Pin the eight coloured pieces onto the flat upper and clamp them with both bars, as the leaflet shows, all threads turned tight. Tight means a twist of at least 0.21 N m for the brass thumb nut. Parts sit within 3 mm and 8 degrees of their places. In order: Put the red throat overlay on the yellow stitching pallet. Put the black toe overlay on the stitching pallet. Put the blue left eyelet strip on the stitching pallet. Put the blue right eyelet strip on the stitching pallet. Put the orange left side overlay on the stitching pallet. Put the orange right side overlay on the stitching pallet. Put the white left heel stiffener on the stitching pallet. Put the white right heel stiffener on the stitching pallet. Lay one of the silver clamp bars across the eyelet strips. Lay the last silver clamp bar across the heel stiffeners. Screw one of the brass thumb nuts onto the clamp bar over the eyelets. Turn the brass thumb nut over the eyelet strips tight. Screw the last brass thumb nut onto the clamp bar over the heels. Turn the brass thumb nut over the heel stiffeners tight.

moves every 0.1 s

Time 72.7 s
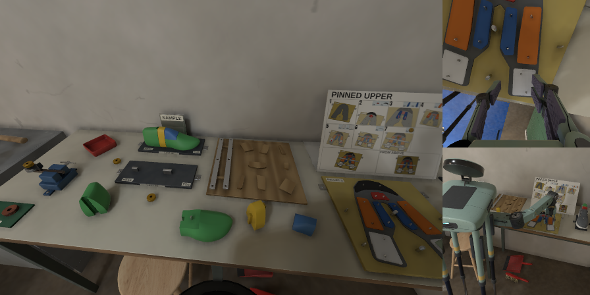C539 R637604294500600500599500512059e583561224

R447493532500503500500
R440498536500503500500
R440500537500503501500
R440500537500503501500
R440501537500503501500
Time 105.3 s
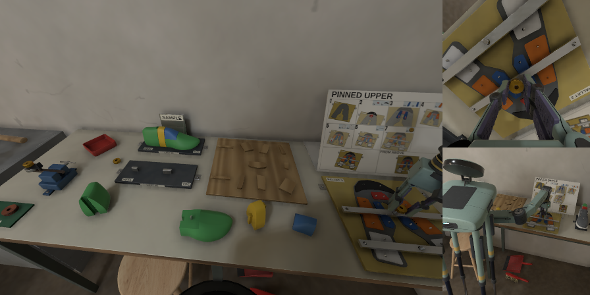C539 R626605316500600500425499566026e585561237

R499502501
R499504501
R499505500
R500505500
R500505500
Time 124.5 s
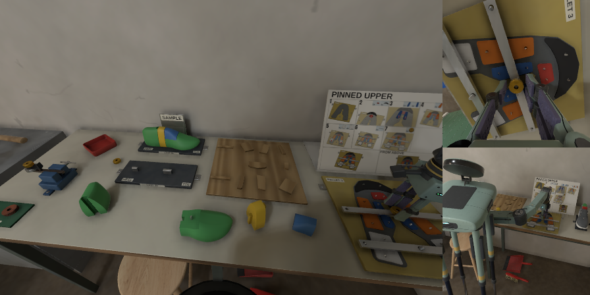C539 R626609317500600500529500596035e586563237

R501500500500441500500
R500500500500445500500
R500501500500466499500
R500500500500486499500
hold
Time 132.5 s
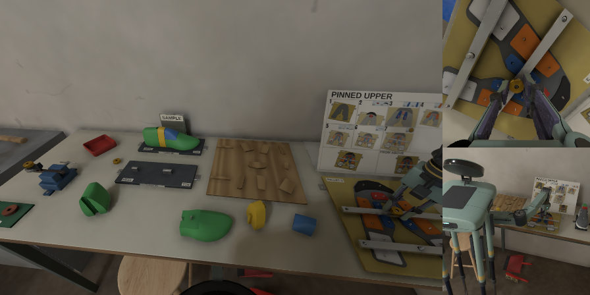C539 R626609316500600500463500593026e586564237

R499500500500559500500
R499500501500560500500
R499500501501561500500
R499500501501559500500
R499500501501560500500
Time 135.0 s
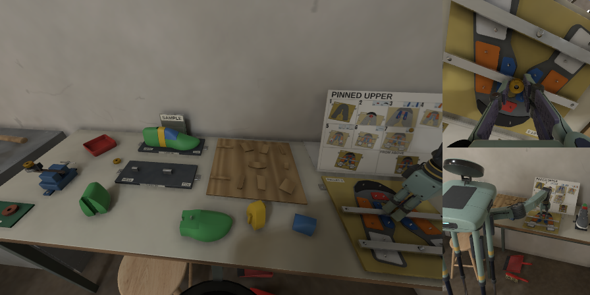C539 R626609317500600500404500472026e583550237

R500500500500525500500
R500500500500545500500
R500500501500536500500
hold
R499500500500504500500
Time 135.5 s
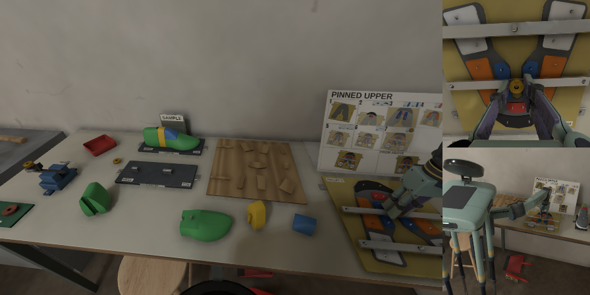C539 R626610317500600500401500515026e582548238

hold
hold
R500500500500500500518
hold
hold
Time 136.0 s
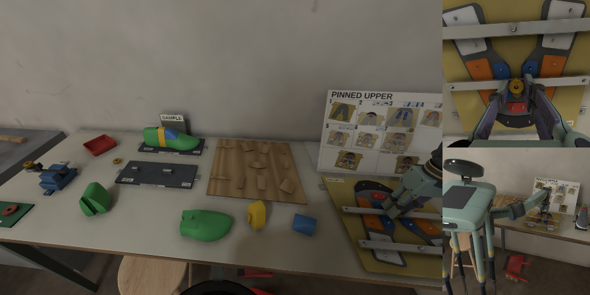C539 R626610317500600500401500516032e582548238

R500500500
hold
hold
R500498500
R500488500
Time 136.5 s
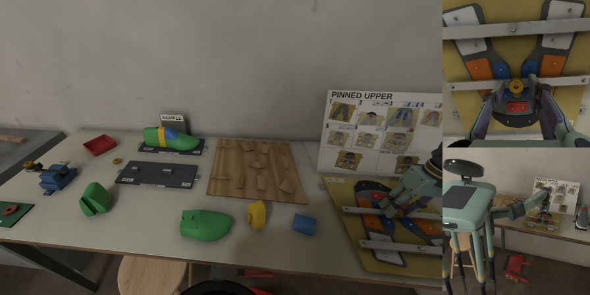C539 R626609317500600499401500516044e582548238

R498476500501499500500
R490468502500495500500e497492499
R480468505500490500500e499498498
R462480511500480500500e500501496
R446493514500472501500
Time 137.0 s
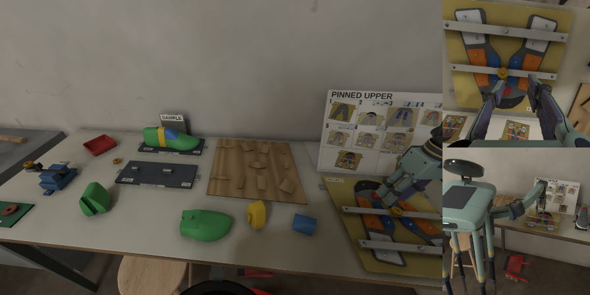C539 R614596320500600500400500495044e581545236

R435499517500467501500
R432500517500465500500
R431500518500464500500
R434500517499465501500
R434501517499465501500
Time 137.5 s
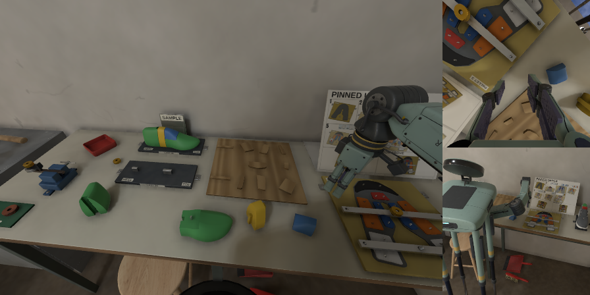C539 R580595329501600500422501437044e580543238

R433501517500466501500e503504523
R430501518500465501500e503505529
R433500518500465501500e501504534
R433500518500465501500e499502539
R434500517500466501500e496502543
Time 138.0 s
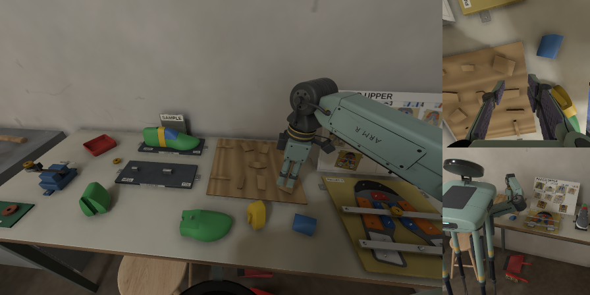C539 R544596338501600500475500403044e581544254

R432500517500465501500e493502548
R433501517500466501500
R432500518500465501500
R435500517500466501500
R433500517500466501500
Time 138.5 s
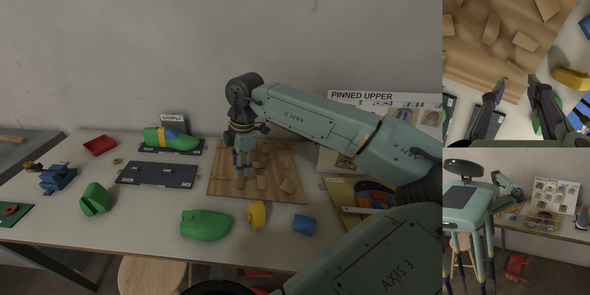C539 R509596347500600499537499407044e574544281

R432500517500465501500
R433500517501465500500e464506555
R434500518501466500500
R434501518500466501500
R433500517500466501500
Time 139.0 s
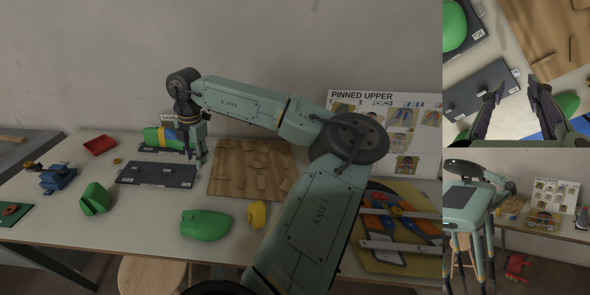C539 R473595357500600499585499448044e553546310

R434500517501466501500
R434500518501466501500
R434500518501466501500
R433500518501465501500
R433500518501465501500
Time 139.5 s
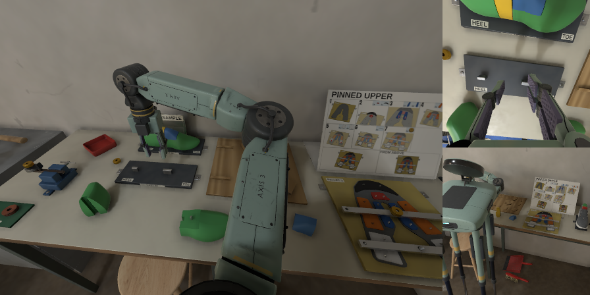C539 R438595366500600499600500508044e523549328

R435501518501466500500
R433501518501465500500
R435500518501467501500
R440500517501469501500
R445501516501472501500
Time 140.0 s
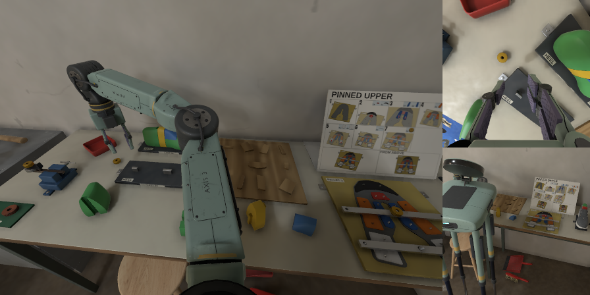C539 R405595374501600499577500564044e485553333

R457508514502478501500
R467515511502482501500
R483522508501490500500
R493525505
R499522503
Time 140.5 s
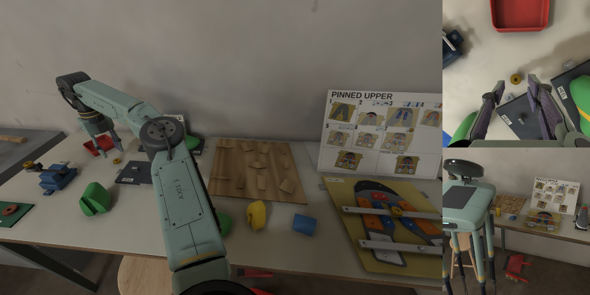C539 R392605378501600499561500579044e466558329

R501514501501500501500
R501506500
hold
hold
R500507500
R500513499
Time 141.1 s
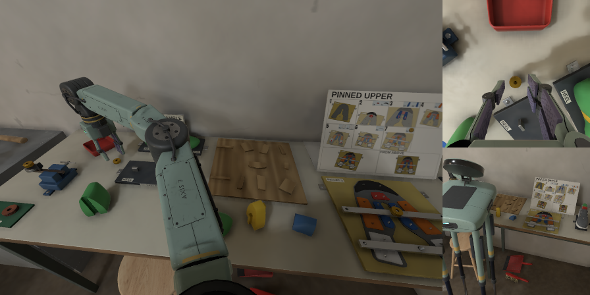C539 R392608378500600500561500579044e469560331

R501515499
R501513499
R500510499
R500508500
hold
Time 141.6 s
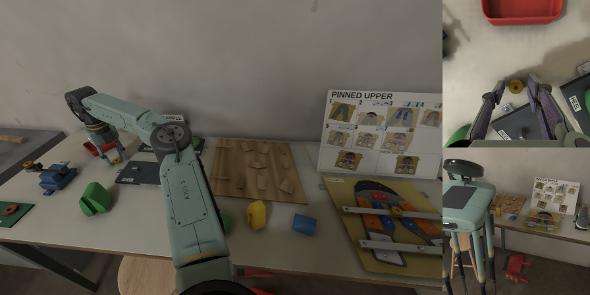C539 R393615377500600500561500579044e470563332

R500501500
hold
hold
R500500500500500500468
hold
hold
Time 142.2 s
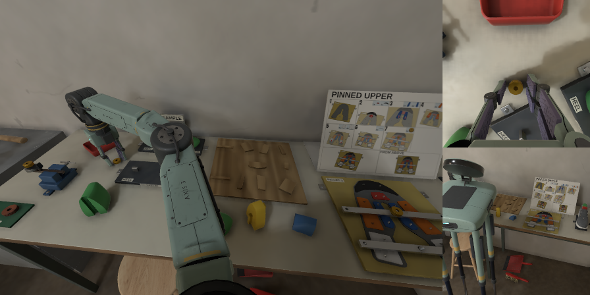C539 R393615377500600500561500579036e470564332

hold
hold
hold
hold
hold
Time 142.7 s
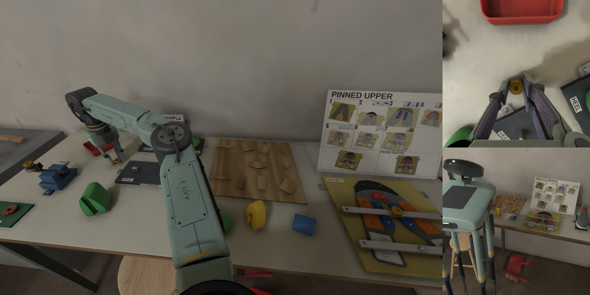C539 R393615377500600500561500579027e470564332

R500493500
R500481500
R501468500
R502459499
R513461496500498500500
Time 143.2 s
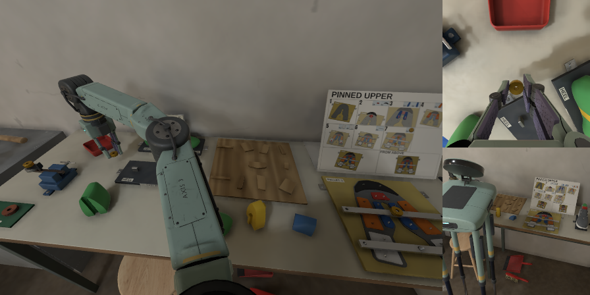C539 R393603377500600500561500579027e469558330

R533473491500494500500
R553485487500491500500
R564494484499489500500
R568499482498488499500
R569501481498488499500
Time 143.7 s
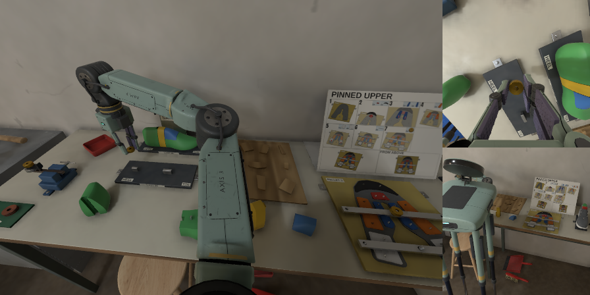C539 R419595370499600501548499588027e500553333

R571501480499488499500
R571500480499488500500
R570501481498488499500
R570501482499488499500e564501474
R571501481499488499500e564496466
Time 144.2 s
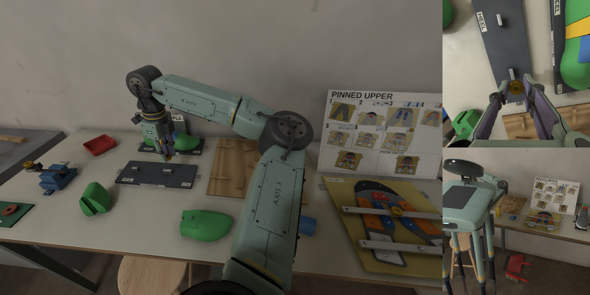C539 R455595360500600501528499596027e536553324

R570500480499488500500e559498462
R570500480499488500500e556501458
R569500481499488499500e551496452
R570500479499488499500e548500449
R570500478499487499500e545501444
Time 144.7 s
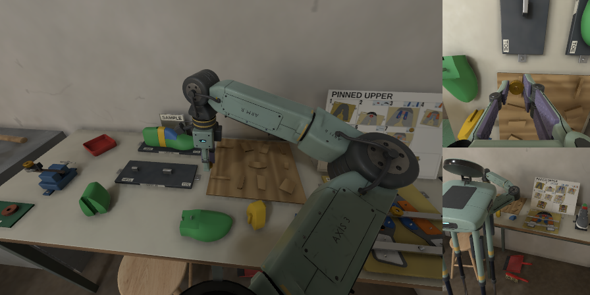C539 R491595349500600501507499600027e565553300

R567501478499488500500e538500441
R568501476499488500500e533498436
R567500474499488500500e527497434
R567499474500488499500e521497434
R566500473500488499500e515499435
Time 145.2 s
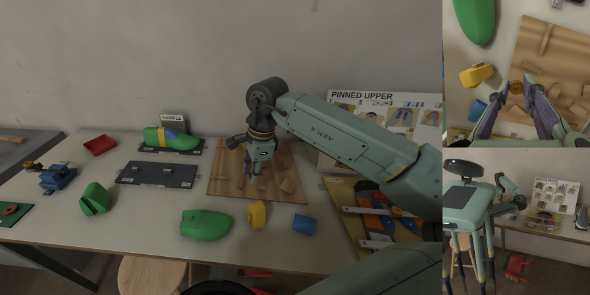C539 R526595337500600501485499599027e582552267

R566500472499488499500e509498437
R566501471499488500500e504499439
R566500471500488500500e502506444
R564500471500488499500e497501448
R564500471500488499500e494499454
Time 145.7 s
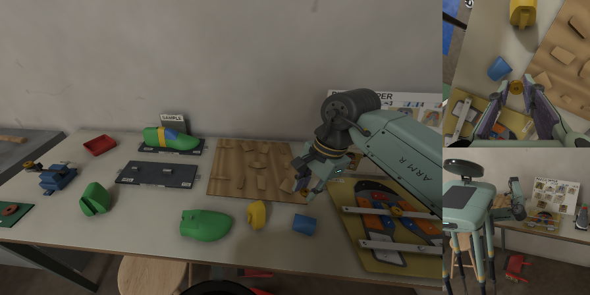C539 R560595321499600500463499593027e583554235

R565500471499488499500e491494459
R566500471500488499500e491497465
R566500471500488499500e494505472
R566500470500488499500e493499478
R564501471499489499500e493496483
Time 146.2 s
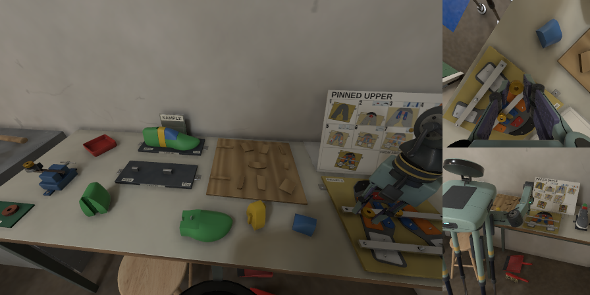C539 R594596306499600500444499583027e579554218

R562500472500489499500e496499490
R557501475500489499500e500507495
R548504479500491499500e502508499
R535511485500494499500
R520521492500496499500
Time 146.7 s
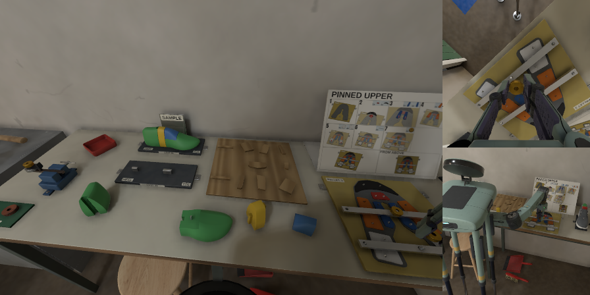C539 R621597293499600500431499572027e579556215

R508523498
R502516500
R500508500
R500504500
R500502501
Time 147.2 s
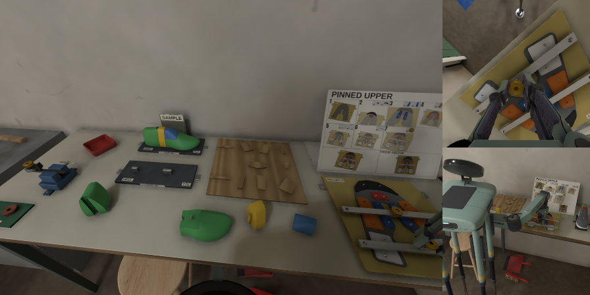C539 R623605292500600500430500571027e580560214

R500501501
hold
hold
hold
R499502499
R498503498499500500500
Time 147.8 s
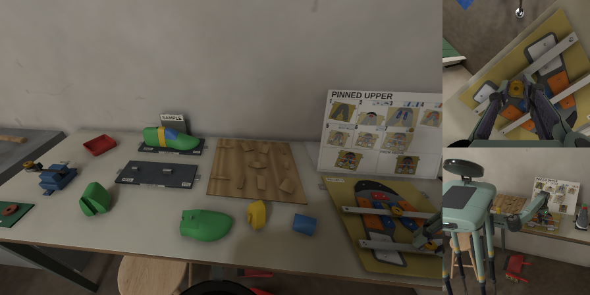C539 R623606292500600500430500571027e580560214

R498505499
R499505500
R500506500
R500505500
hold
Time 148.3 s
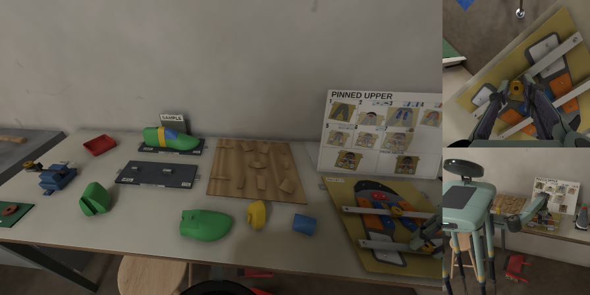C539 R623608292500600500430500571027e580561214

hold
R499501500500524500500
R498501501500548500500
R498502502500559500500
R499502502500560500500
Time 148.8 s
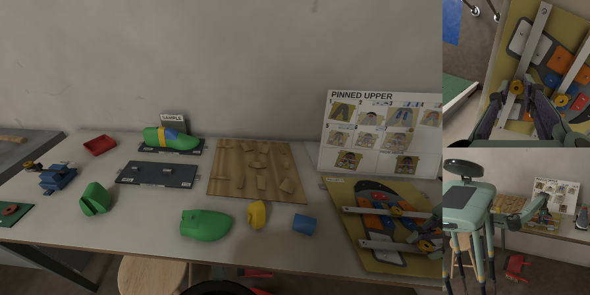C539 R623608292500600500488501599027e579559214

R499502502500560500500
R499502502501561500500
R500502503501561500500
R500502503500561500500
R501502502501560500500
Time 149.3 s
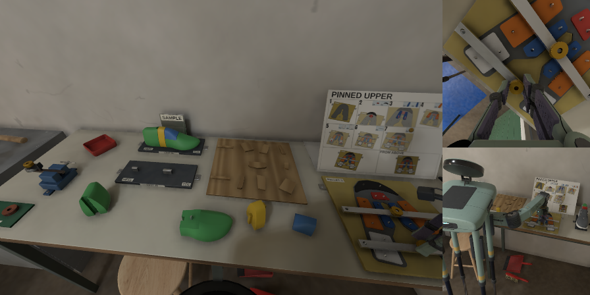C539 R623608293500600499582500557026e578554215

R501502502501560500500
R501502502501561500500
R502502502500561500500
R502502501500560500500
R502502501500561500500e499498500
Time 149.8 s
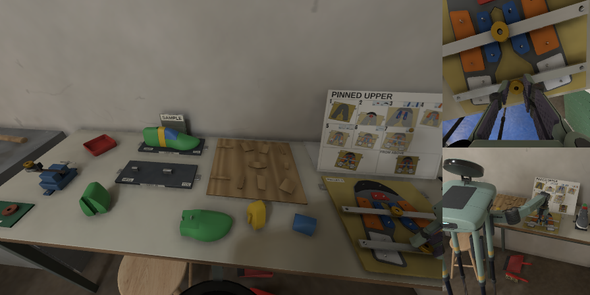C539 R624608293500600499589500454026e577548216

R502502500501561500500
R502502500500561499500e500501499
R501502499500560499500e501503499
R501502499500561500500
R501502499500561500500e500501499
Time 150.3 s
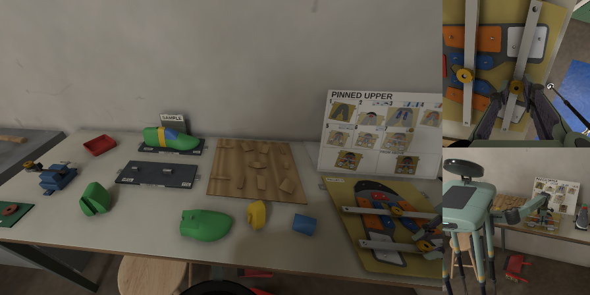C539 R624608293500600500500500400026e577548216

R500501499500562500500e500502498
R500501499500560500500
R500501498500561500500e500502498
R499501499500560499500
R499502499500560500500e501504498
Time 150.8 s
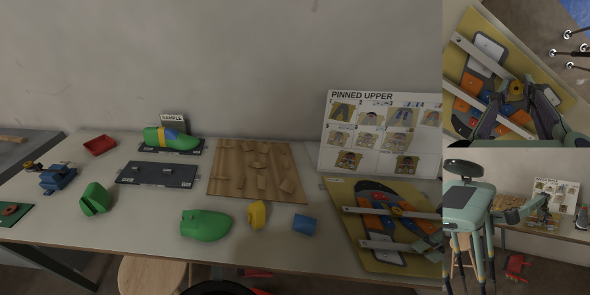C539 R624608292500600500412500453026e576548215

R498501499500561500500e501505498
R498501499500557500500
R499501499500536500500
hold
hold
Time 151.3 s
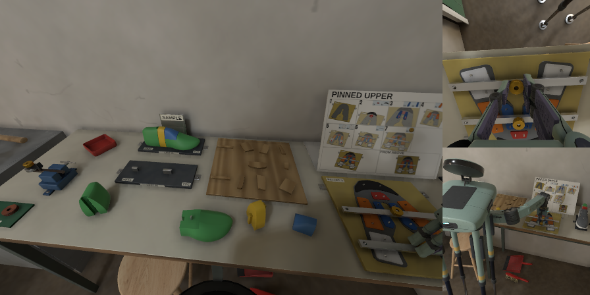C539 R623608292500600500401500516026e576547214

hold
R500501501500498500510
R500501503500496500509
R500501503500489500500
R500500501500480500500
R500500500500465500500
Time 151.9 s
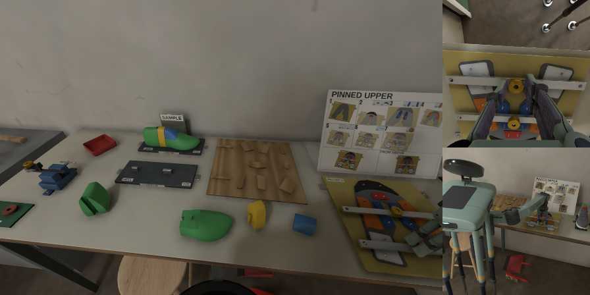C539 R623608293500600500400500500036e577548215

R500500500500451500500
R500500500499443500500
R500500500499442500500
R500500500500442500500
R500500500500441500500
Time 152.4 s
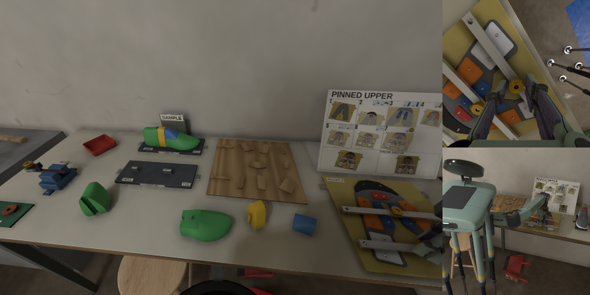C539 R623608293500600500444500417036e578554214

R500500500500442500500e504514500
R500500501500442500500
R500500500500441500500
R500500500500440500500
R500500500500441500500
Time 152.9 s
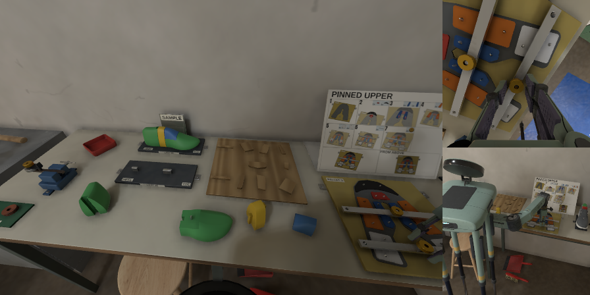C539 R623608292500600500545500411036e580560214

R500500500500442500500
R500500500500443500500
R500500500500442500500
R500500500499442500500
R500500500499442500500
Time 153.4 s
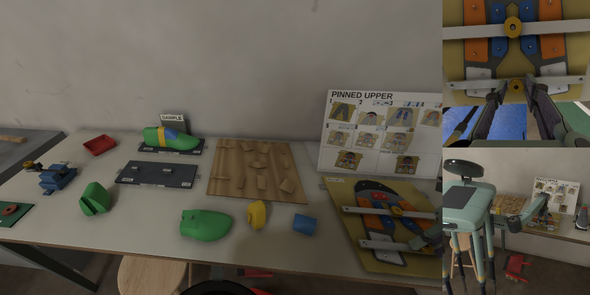C539 R623608292500600500600500495036e580563214

R500500500500441500500e499494500
R500500500500442500500
R500499500500441500500
R500500500500441500500
R500500500500441500500
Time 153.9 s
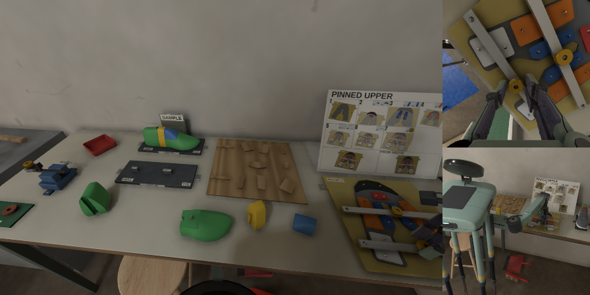C539 R623608292500600500554500584036e581563214

R500500500500441500500e499494500
R500500500500441500500e499490501
R500500499500444500500
R500500500500465500500
R500500500500487500500
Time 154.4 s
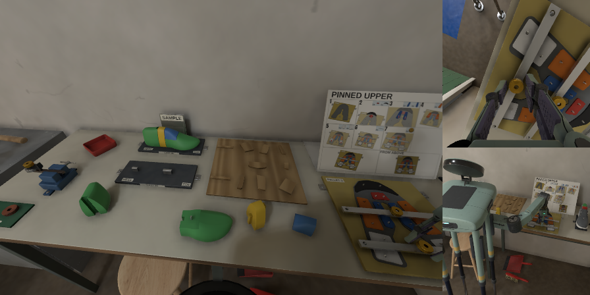C539 R623608292500600500464500593036e580563214

hold
hold
R500500500500502500480
R500500500500504500500
R500500500500511500500
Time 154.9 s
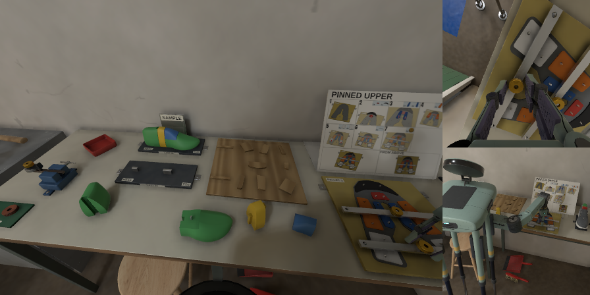C539 R623608292500600500465500594032e580563214

R500500500500520500500
R500500501500536500500
R500500501500549500500
R500500501500557500500
R500500501500559500500
